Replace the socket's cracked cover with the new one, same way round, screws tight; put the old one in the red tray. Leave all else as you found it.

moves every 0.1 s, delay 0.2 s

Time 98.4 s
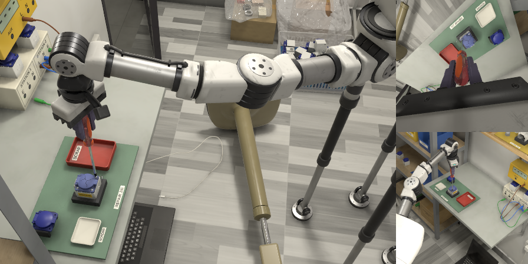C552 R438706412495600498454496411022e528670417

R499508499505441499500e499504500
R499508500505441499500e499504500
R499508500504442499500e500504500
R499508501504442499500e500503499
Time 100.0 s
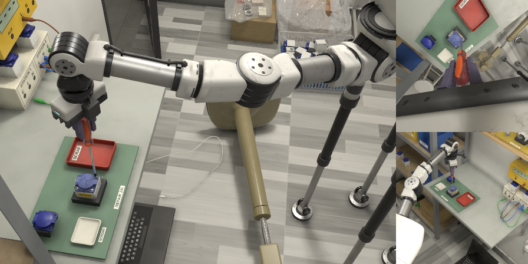C552 R438706412496600498562504578022e528670418

R498500500
R499497500
R499495500500503501500
R500495500499522501500
R500497500498543500500
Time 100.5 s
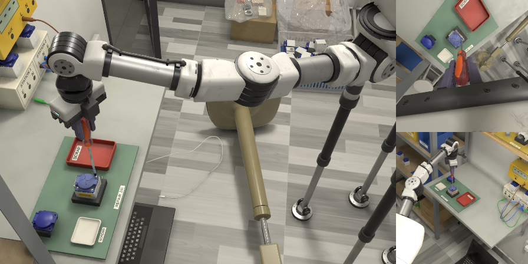C552 R438706412496600498561504579022e527670419

R499500499497554500500
R499500500497556500500
R499500500497557500500e499497503
R499500501497557500500
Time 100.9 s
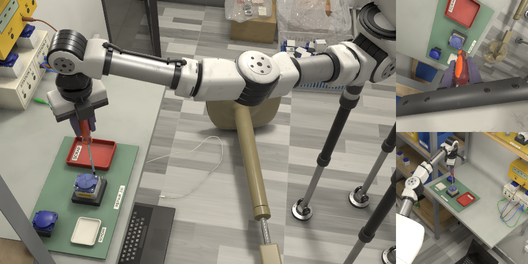C552 R437705412495600498595505530022e527670419

R499500501497557500500
R500500501497557500500
R500500500497557500500
R500500501497557500500
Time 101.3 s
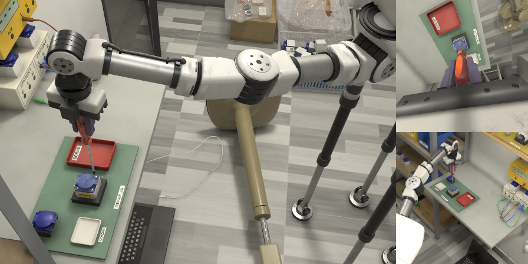C552 R437705412495600499592504461022e527669420

R500500501497557500500e500497502
R500500501496557500500
R500499500497557500500
R501500501497557500500
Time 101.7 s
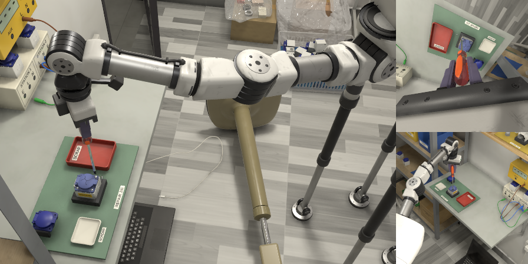C552 R437705412496600499535501406022e527669420

R501500501497557500500
R501500500497557501500
R500499501497557500500e502498500
R501500500497557500500
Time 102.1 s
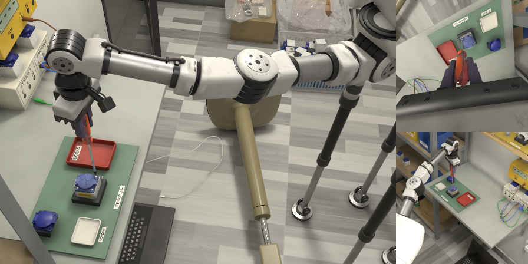C552 R437705412496600499447497415022e527670420

R501499501497557500500
R501500500497557500500
R501500499497557500500e502498499
R501500500497558500500
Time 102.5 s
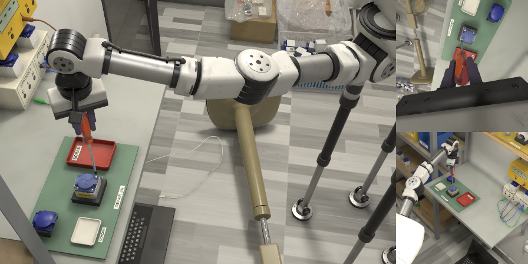C552 R438705413496600499405496470022e527669419

R501499499497557501500
R501500499498553500500
R501500499499535500500
R500500500
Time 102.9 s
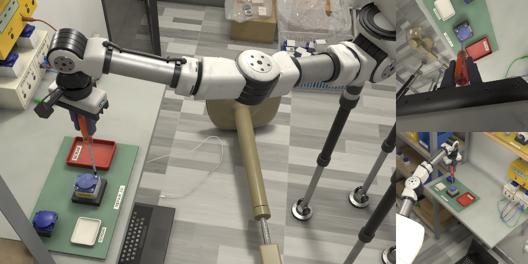C552 R438705412496600498418498558022e528669418

hold
hold
R500500499
hold
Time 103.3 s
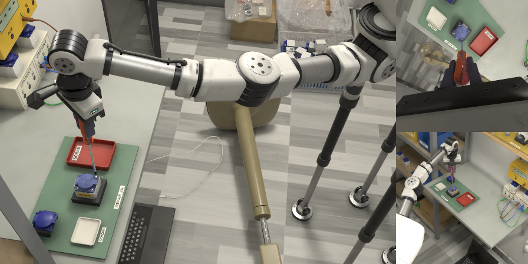C552 R438705412496600499432498574022e528669418

R499500499
R499501499
R500504500
R500507500499501500500
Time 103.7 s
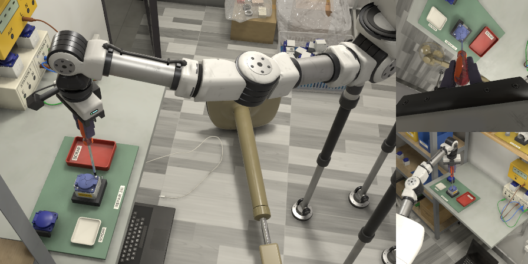C552 R438705412496600499432498573022e527669419

R500508500
R499508499500496500500
R499509499501477500500e500501497
R498509500502457499500e501501500
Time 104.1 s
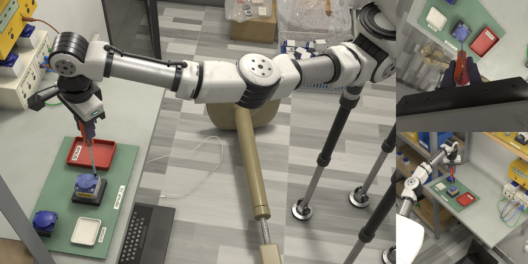C552 R438706412496600498432498574022e528670418

R498509500503445499500e499502500
R498509500503442499500
R498509499503441499500
R498509499503441499500
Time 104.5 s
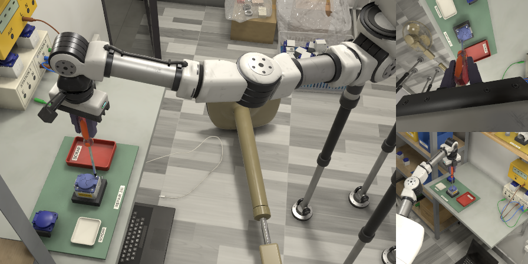C552 R438706412496600499403496523022e528670418

R498509499504441499500
R498509499504441499500e500502500
R498509499504441499500e500501500
R498509499503442499500e500502499
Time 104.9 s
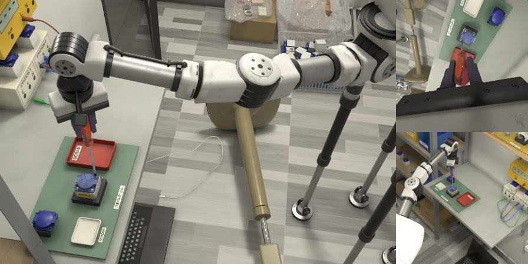C552 R438706412495600499423496437022e528670418

R498509499503442499500e500504499
R499509499504441499500e500504498
R499509499504441499500e501504498
R499509499504441499500
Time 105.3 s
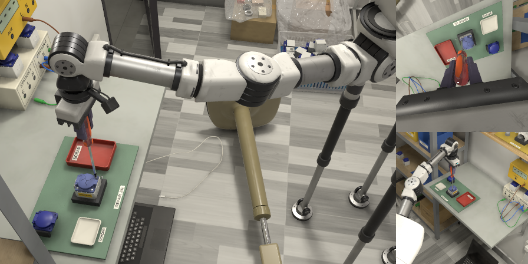C552 R437706412495600499492498400022e528670418

R499509499504441499500
R499509500504442499500
R498509500504442499500
R498509500504441499500e501502499
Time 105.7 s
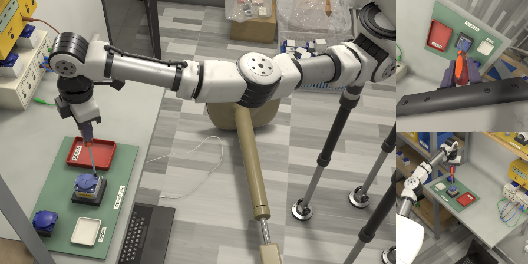C552 R438706412495600498560502420022e528670418

R499509500504441500500e501501496
R499509500504441500500e501503496
R498509500504442500500e500505498
R498509500504442500500e499504497
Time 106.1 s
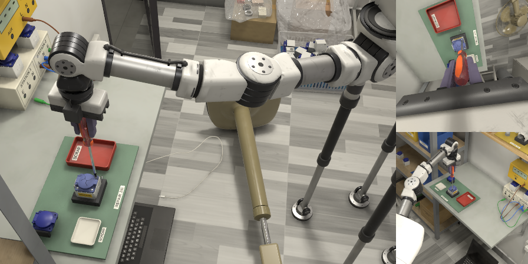C552 R438706412495600498599505488022e528670418

R498509500504441500500e500504497
R498509499504445500500e501504497
R497509499502464500500
R497509500501484500500
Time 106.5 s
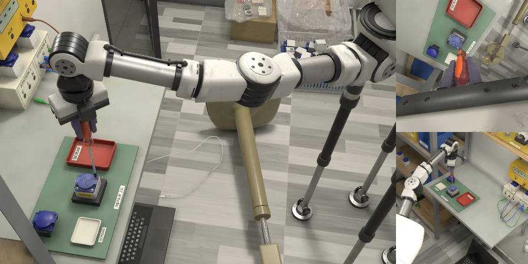C552 R438706412496600498577504564022e528670418

hold
hold
R498504499
R498500499
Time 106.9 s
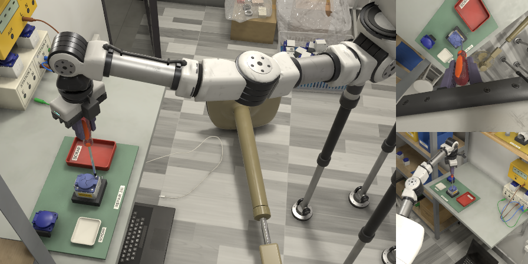C552 R438706412496600498561504579022e527670419

R498498500
R499495500500504501500
R499495500499523501500
R500497500498543501500
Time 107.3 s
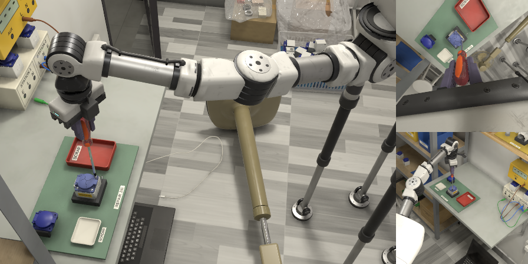C552 R437705412496600498562504578022e527669419

R499500500497554500500
R499500500497557500500
R499500501497557500500e500497503
R500500500497557500500
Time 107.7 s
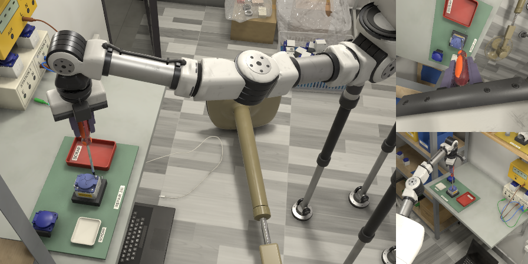C552 R437704411496600499598505520022e527669420

R500499500497557500500
R500500501497557500500
R499501500497557500500
R500501500497557500500
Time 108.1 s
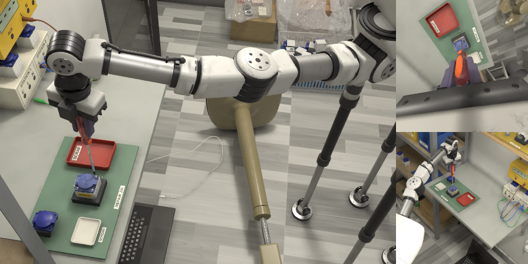C552 R437704412496600499587503451022e527669421

R500500501497557500500e502498500
R500499501497557501500
R500499500497557501500
R501500501497557500500
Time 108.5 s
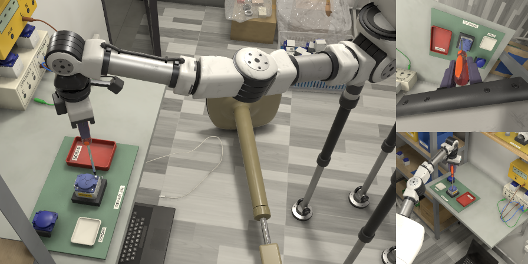C552 R437704412496600499515500401022e527669421

R501500501497557500500
R501500501497557500500
R501500500497557500500e501498500
R501500500497557500500
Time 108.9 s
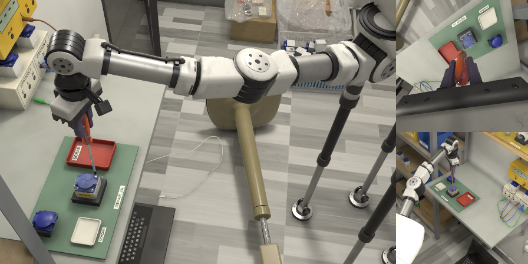C552 R437705412496600499447497415022e527669421

R500499500497557501500
R500500500497557501500
R501500499497557500500
R501500500497557500500e501498499
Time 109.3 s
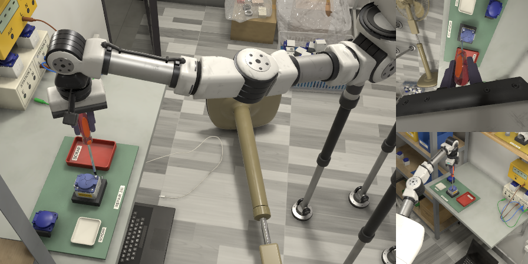C552 R437705412496600499402496481022e527669420

R501499500497557500500
R501499499497554501500
R501500500499535500500
R500500500499514500500
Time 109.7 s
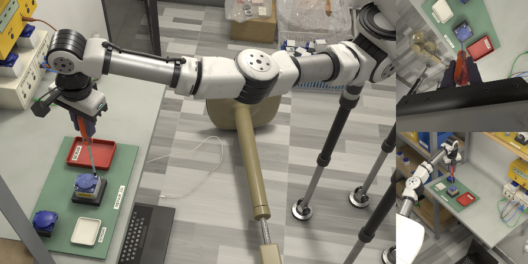C552 R438704412496600498418498558022e527669420

hold
hold
R500501499
R499502499
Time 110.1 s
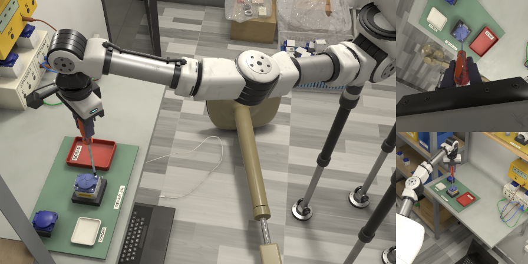C552 R438704412496600498433499574022e527669419

R499504500
R500506501
R500507500
R500510499501497500500
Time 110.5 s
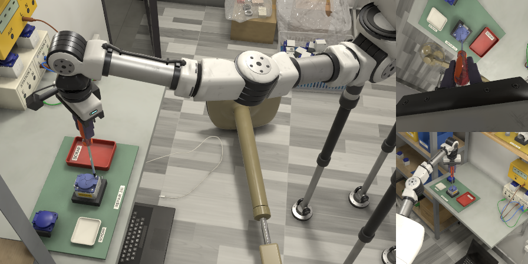C552 R438705412496600498432499574022e528670419

R499510499502478499500
R498510500503458499500e500502500
R498510500503447499500e498501501
R498510500503445499500e500503500
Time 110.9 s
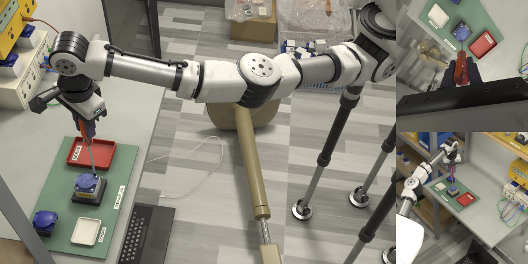C552 R438706412495600498414497552022e528670418

R498510500504444499500e499504500
R498510500504444499500e499504500
R498510499504444499500e499504501
R498510499504445499500
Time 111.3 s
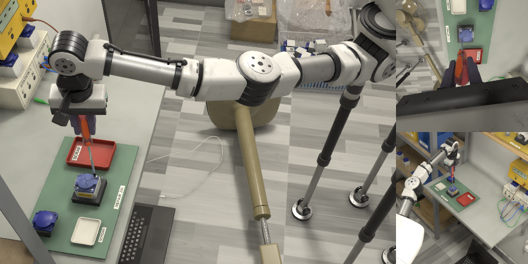C552 R437706412495600498403495477022e528669418

R499510500504445499500
R499510500504445499500
R499510500504444499500
R499510499505444499500e499502499
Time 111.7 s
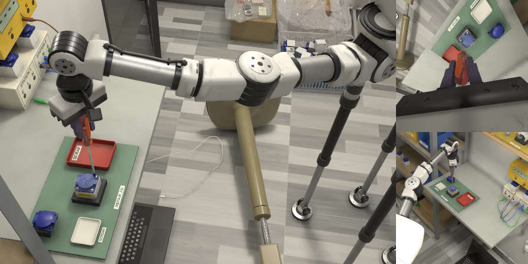C552 R437706412495600498439495421022e528670419

R499510500505444499500
R499509500505444499500
R499509500505445499500
R499509500505445499500
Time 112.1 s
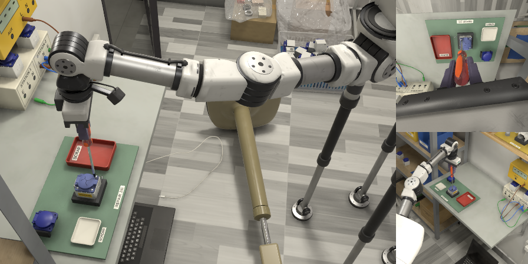C552 R437706411494600498513498401022e528670418

R499509500505444499500e501503500
R499509501505444499500e502502499
R499509501505444500500e500503497
R499509501505445500500e500504497
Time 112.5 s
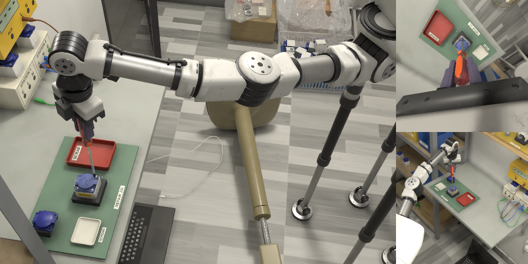C552 R437706411495600497579502439022e528670418

R499509501505445500500e500504498
R498507501505445500500e501504499
R498504502505444501500e500503499
R498504502505448501500e502503498
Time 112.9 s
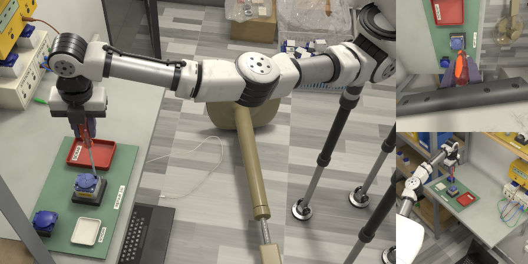C552 R437707411496600496599504512022e528670418

R498504502504466501500
hold
hold
hold
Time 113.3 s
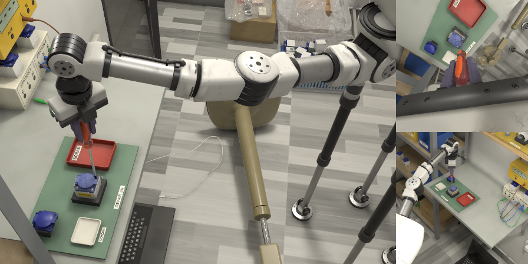C552 R438707411497600497575505565022e527670419

R498500502
R499496502
R499493502
R499492502501503502500
R499495501500521501500
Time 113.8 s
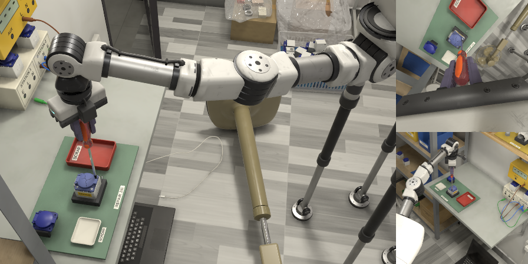C552 R437706411497600497575504566022e527669420

R499498499498541500500
R499500499497553500500
R500500500497555500500
R500500500497554500500e500498501
